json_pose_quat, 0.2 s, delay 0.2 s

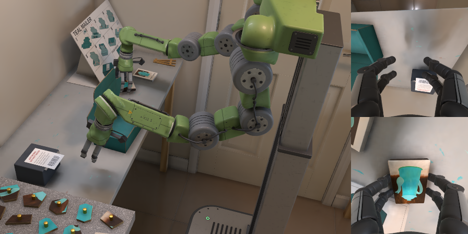R 659 -296 21, 8 6 -99, -55 84 0, 71, tips 19 -43 146, 18 44 147, -18 43 147, -18 -44 147. L 551 268 124, 31 -15 -94, 5 99 -14, 59, tips 19 37 147, 18 -38 147, -18 -37 147, -18 38 146. Base. Camera 62 1290 1135, 16 -78 -61, -96 -26 7
{"right": {"position": [0.659, -0.296, 0.021], "rotation": [0.048, -0.287, 0.957, 0.017], "gripper": 0.071, "thumb": [0.019, -0.043, 0.146], "index": [0.018, 0.044, 0.147], "middle": [-0.018, 0.043, 0.147], "ring": [-0.018, -0.044, 0.147]}, "left": {"position": [0.551, 0.268, 0.124], "rotation": [0.156, 0.014, 0.985, -0.072], "gripper": 0.059, "thumb": [0.019, 0.037, 0.147], "index": [0.018, -0.038, 0.147], "middle": [-0.018, -0.037, 0.147], "ring": [-0.018, 0.038, 0.146]}, "base": [0.000, 0.000, 0.000]}

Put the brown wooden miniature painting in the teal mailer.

{"right": {"position": [0.651, -0.299, 0.073], "rotation": [0.050, -0.287, 0.957, 0.015], "gripper": 0.056, "thumb": [0.019, -0.034, 0.146], "index": [0.018, 0.029, 0.146], "middle": [-0.018, 0.025, 0.145], "ring": [-0.018, -0.029, 0.145]}, "left": {"index": [0.018, -0.037, 0.147], "middle": [-0.018, -0.038, 0.147]}}
